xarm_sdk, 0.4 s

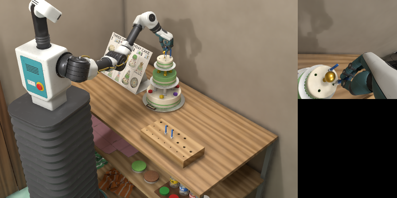R 658 -281 393, 0 0 -100, 56 -83 0, 0, tips 15 39 125, 25 51 126, 6 51 125, -10 41 61, -21 40 55. Base. Camera -1126 -1283 1443, 70 44 -57, 53 -85 0
arm.set_servo_cartesian([657.6, -281.2, 393.3, -179.8, 0.1, 33.9])
arm.set_gripper_position(0)
arm.move_thumb(14.9, 38.8, 124.6)
arm.move_index(24.5, 51.3, 125.7)
arm.move_middle(6.3, 51.4, 125.4)
arm.move_ring(-10.3, 41.0, 60.8)
arm.move_little(-21.4, 40.2, 54.8)
base.move(0.0, 0.0, 0.0)

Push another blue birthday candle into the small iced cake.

arm.set_servo_cartesian([655.3, -279.9, 382.9, -181.2, 0.2, 33.9])
arm.move_thumb(15.0, 43.7, 123.2)
arm.move_index(23.5, 48.3, 124.6)
arm.move_middle(6.1, 48.7, 124.2)
arm.move_ring(-10.0, 40.9, 60.9)
arm.move_little(-21.0, 40.2, 54.7)
